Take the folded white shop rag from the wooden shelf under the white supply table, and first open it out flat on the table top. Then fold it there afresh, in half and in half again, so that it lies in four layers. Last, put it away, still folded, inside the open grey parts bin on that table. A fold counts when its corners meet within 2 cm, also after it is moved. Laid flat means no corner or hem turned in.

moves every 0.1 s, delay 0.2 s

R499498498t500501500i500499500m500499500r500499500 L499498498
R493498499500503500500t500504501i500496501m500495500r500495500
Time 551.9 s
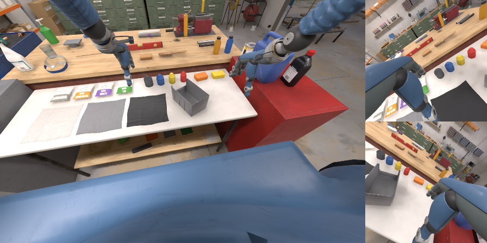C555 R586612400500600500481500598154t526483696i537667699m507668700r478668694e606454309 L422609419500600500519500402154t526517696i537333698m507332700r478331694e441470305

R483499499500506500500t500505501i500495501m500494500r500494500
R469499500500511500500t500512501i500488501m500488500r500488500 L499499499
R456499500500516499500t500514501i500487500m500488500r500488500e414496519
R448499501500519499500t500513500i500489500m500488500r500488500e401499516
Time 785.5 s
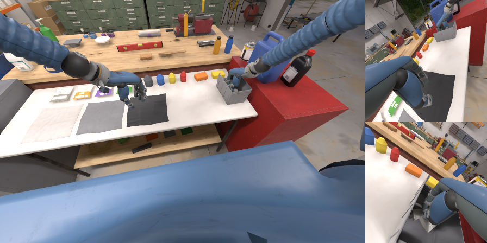C555 R596658441499600501479499598000t528566695i537592699m507590698r478587694e622507341 L437627377500600500444500417043t527459698i537391700m507391700r478390694e376477292

hold
R500499499
hold
hold
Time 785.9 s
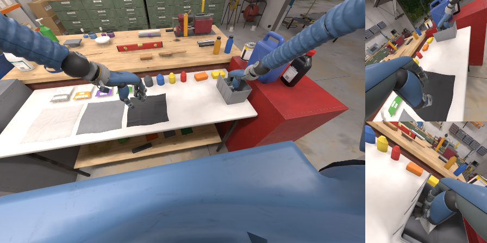C555 R596661440499600502479498598000t528566695i537592699m507590698r478587694e623509341 L437627377500600500444500417043t527459698i537391700m507391700r478390694e376477292

hold
R499500499
R499501499
Rt500510497i500490497m500498499r500502500
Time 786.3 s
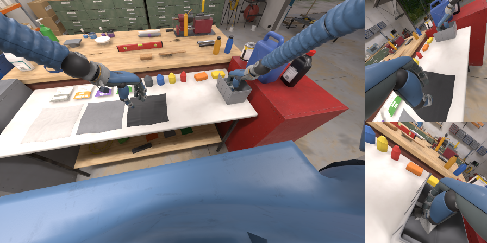C555 R596661440499600501479498598000t528566695i537592699m507590698r478587694e623509341 L437627377500600500444500417043t527459698i537391700m507391700r478390694e376477292

Rt499498500i500497499m500502500r500505500
Rt498490502i500501500m500504501r500507500
Rt498489502i500502500m500504501r500506500
Rt499490502i500503500m500504501
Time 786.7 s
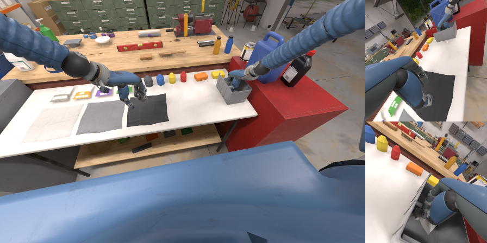C555 R596661441499600501479498598001t528564696i537592699m507591699r478590693e623509341 L437627377500600500444500417043t527459698i537391700m507391700r478390694e376477292

Rt499490502i500505501m500504501r500504500
Rt500491502i500505501m500503500
Rt500490501i500505500m500504500r500505500
Rt500491501
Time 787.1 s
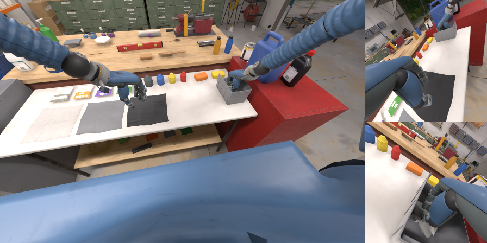C555 R596661441499600501479498598014t526555698i537595699m507595700r478596694e623509341 L437627377500600500444500417043t527459698i537391700m507391700r478390694e376477292

hold
Rt501496500
Rt501495500i500502500m500503500r500502500
hold
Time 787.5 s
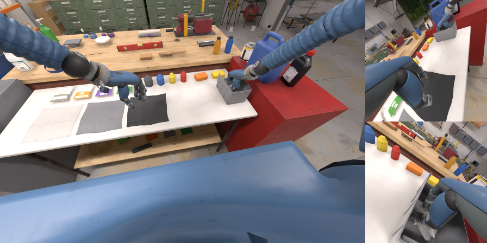C555 R596661441499600501479499598027t526547698i537600699m507599700r478600694e623509341 L437627377500600500444500417043t527459698i537391700m507391700r478390694e376477292

Rt501494500i500504500m500505500r500505500
hold
Rt501493500i500505500m500505500r500505500
Rm500503500
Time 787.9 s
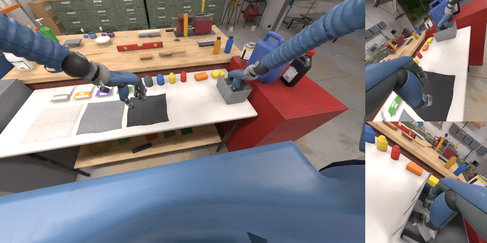C555 R596661441499600501479499598034t526543698i537603699m507603700r478604694e622509341 L437627377500600500444500417043t527459698i537391700m507391700r478390694e376477292

Rt500493500i500505500m500505500r500504500
Rm500503500
Rt500493501i500505501m500505500r500505500
Ri500504500m500503500
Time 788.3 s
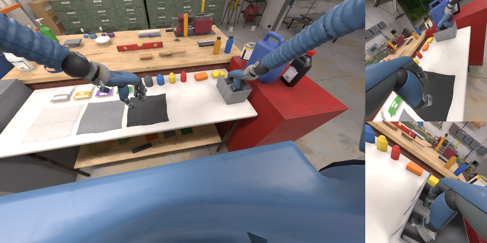C555 R596661441499600501479499598044t527538697i537608699m507608700r478609694e622509341 L437627377500600500444500417043t527459698i537391700m507391700r478390694e376477292

Rt500493501i500505500m500505500r500505500
Rm500503500
Rt500494500i500505500m500504500r500504500
Rt500495500m500503500r500503500
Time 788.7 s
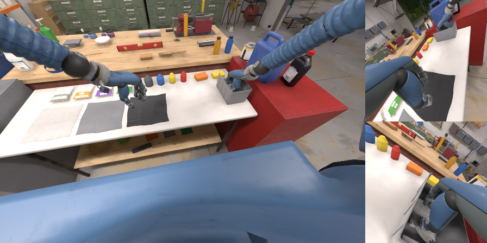C555 R596661441499600501479499598054t527533698i537613700m507613700r478614694e622509341 L437627377500600500444500417043t527459698i537391700m507391700r478390694e376477292

hold
Rt500498500
hold
Rt500499500
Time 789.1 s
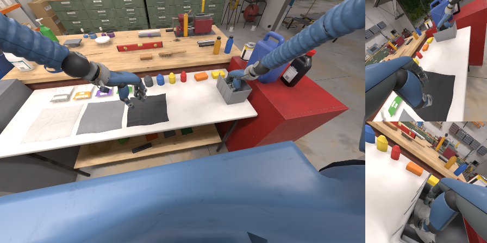C555 R596661441499600501479499598062t526529698i537617700m507617700r478618694e622509341 L437627377500600500444500417043t527459698i537391700m507391700r478390694e376477292

Rt500501500
Rt500503500i500499500m500499500r500494500
Rt500506500i500497500m500498500
Rt500507499
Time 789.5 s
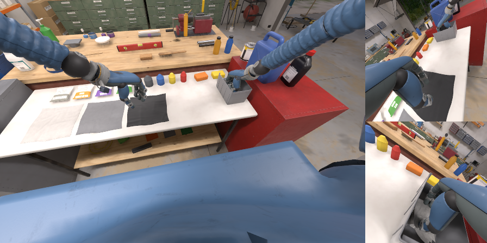C555 R596661441499600501479499598061t526530698i537617700m507617700r478618694e622509341 L437627377500600500444500417043t527459698i537391700m507391700r478390694e376477292

Ri500497500m500498500r500498500
Rt500503500m500498500r500498500
Rr500498500
Rt500500501r500498500
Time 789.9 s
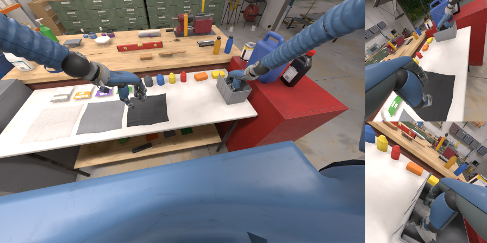C555 R596661441499600501479499598052t526536697i537614700m507614700r478611694e622509341 L437627377500600500444500417043t527459698i537391700m507391700r478390694e376477292

Rm500499500r500498500
R499497498i500499500r500498500
R499494498m500498500r500498500
R499489498500500500500
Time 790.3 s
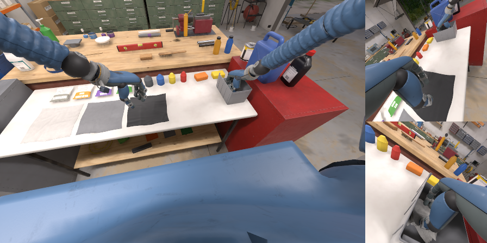C555 R596661441499600501479499598051t526536698i537613700m507613700r478609694e622509341 L437627377500600500444500417043t527459698i537391700m507391700r478390694e376477292

R500482499r500499500
R500473499
R499462499499500499500t500499500i500501500m500502500r500503500
R499452499i500502500m500503500r500507500
